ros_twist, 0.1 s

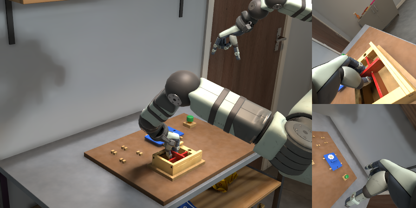R 470 -251 364, 0 0 -100, 100 0 0, 61, tips 13 -11 103, 13 89 104, 5 36 63, -8 34 55. L 510 13 53, -4 -11 -99, 5 99 -11, 2, tips 12 -29 104, 20 -43 105, 5 -45 105, -9 -36 47. Base. Camera -125 1116 771, 50 -78 -38, -83 -56 4

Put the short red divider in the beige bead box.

right_twist: {linear: {x: 0.000, y: 0.000, z: 0.000}, angular: {x: 0.00, y: 0.00, z: 0.00}}
right_gripper: {position: 0.061}
right_thumb: {thumb_x: 0.000, thumb_y: 0.000, thumb_z: 0.000}
right_index: {index_x: 0.000, index_y: 0.000, index_z: 0.000}
right_middle: {middle_x: 0.000, middle_y: 0.000, middle_z: 0.000}
right_ring: {ring_x: 0.000, ring_y: 0.000, ring_z: 0.000}
left_twist: {linear: {x: 0.000, y: 0.000, z: 0.000}, angular: {x: 0.00, y: 0.00, z: 0.00}}
left_gripper: {position: 0.003}
left_thumb: {thumb_x: -0.010, thumb_y: 0.012, thumb_z: 0.001}
left_index: {index_x: 0.000, index_y: -0.023, index_z: 0.001}
left_middle: {middle_x: 0.000, middle_y: -0.020, middle_z: 0.000}
left_ring: {ring_x: 0.000, ring_y: 0.000, ring_z: 0.000}
cmd_vel: {linear: {x: 0.000, y: 0.000}, angular: {z: 0.00}}
